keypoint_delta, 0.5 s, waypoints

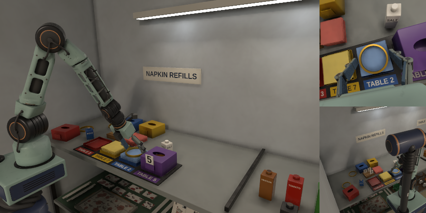R -143 505 1033, 28 88 38, 80 0 -60, 110. Base. Camera 562, -1 27 96, 100 3 0

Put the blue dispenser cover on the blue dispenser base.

R494463546473504511520503480 B500500500
